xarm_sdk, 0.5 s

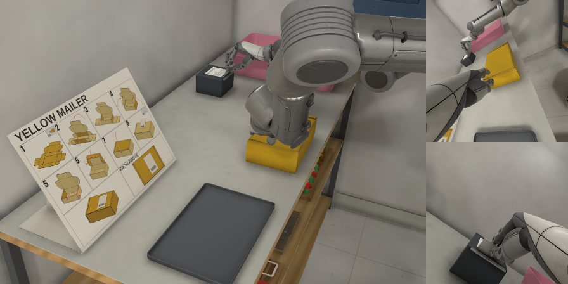R 873 -477 887, 64 -3 -77, 77 -3 64, 0, tips 17 40 135, 25 56 136, 6 56 136, -11 57 132. L 572 79 883, -1 3 -100, -31 95 3, 39, tips 30 -105 101, 29 -155 104, 5 -165 110, -19 -157 105. Base. Camera 354 1014 1512, 31 -80 -52, -93 -37 2
right.set_servo_cartesian([873.0, -477.2, 887.3, 140.1, -0.1, 87.6])
right.set_gripper_position(0)
right.move_thumb(16.8, 40.2, 135.0)
right.move_index(25.4, 56.0, 136.3)
right.move_middle(6.0, 56.4, 135.6)
right.move_ring(-11.4, 56.5, 131.5)
left.set_servo_cartesian([571.5, 78.8, 883.4, 178.3, 0.0, -162.2])
left.set_gripper_position(322)
left.move_thumb(30.4, -104.5, 100.8)
left.move_index(29.4, -154.8, 104.1)
left.move_middle(4.9, -165.3, 109.9)
left.move_ring(-18.7, -156.6, 104.9)
base.move(0.0, 0.0, 0.0)

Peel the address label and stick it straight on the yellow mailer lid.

right.set_servo_cartesian([873.3, -477.0, 887.5, 140.1, -0.1, 87.6])
right.move_thumb(18.8, 57.2, 128.9)
right.move_index(23.4, 45.7, 132.2)
right.move_middle(6.0, 54.5, 134.0)
right.move_ring(-11.4, 51.1, 131.5)
left.set_servo_cartesian([571.7, 78.8, 883.2, 178.3, -0.1, -162.2])
left.move_thumb(30.7, -104.5, 100.9)
left.move_index(29.5, -154.3, 105.0)
left.move_middle(5.0, -165.4, 110.3)
left.move_ring(-18.7, -156.5, 105.0)
base.move(0.0, -0.1, 0.0)
